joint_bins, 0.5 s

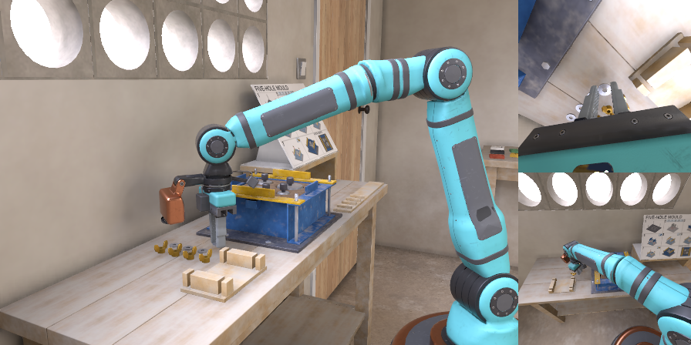R joints -28 13 97 0 70 -17, 691 334 27, 0 0 -100, -71 71 0, 23. Camera 304 1252 385, 29 -94 -20, -96 -30 -1

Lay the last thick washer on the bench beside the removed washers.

128 130 131 128 125 130 0
